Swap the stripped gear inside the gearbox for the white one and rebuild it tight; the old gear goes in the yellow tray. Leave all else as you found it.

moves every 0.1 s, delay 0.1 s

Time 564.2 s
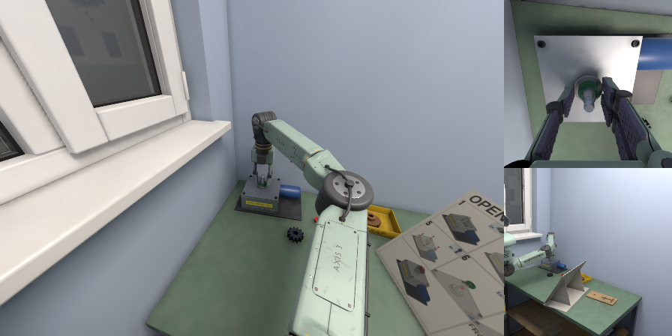C531 R514605401500600500597500477040e550563321

R505465492
R511472481500500500535
R519491467
R526507457
R528516454e548511466
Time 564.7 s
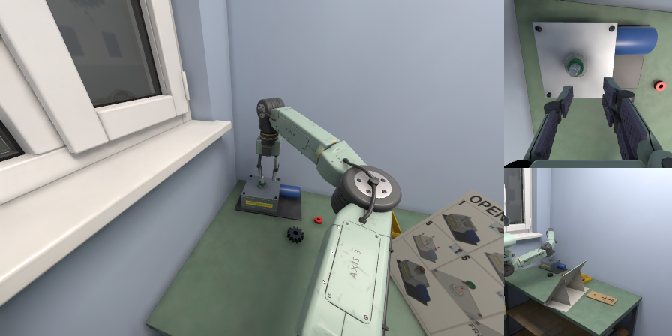C531 R519594392501600500597500477047e556557315

R527519455
R526523456499499501500
R525525457e535505459
R524527459e530499457
R523529461
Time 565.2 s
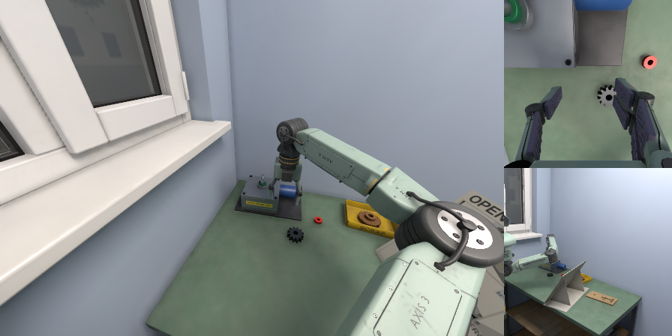C531 R533605369500600501598500478075e578562295

R521531464
R516529472
R511527480
R506519490
R503510496
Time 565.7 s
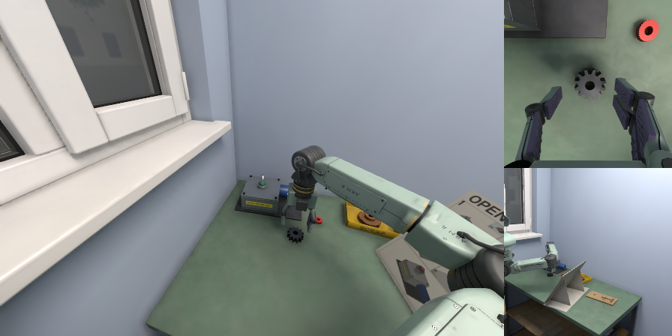C531 R541620354500600500598500478074e589566279

hold
hold
hold
R499507500
R499514500
R499519500
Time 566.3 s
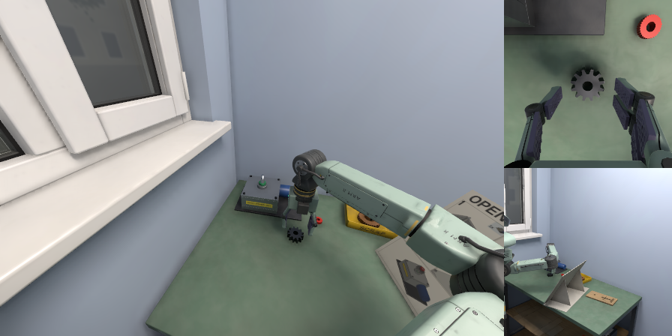C531 R542622354500600500598500478074e590568278

R500519500
R500515500
R500511499
hold
hold
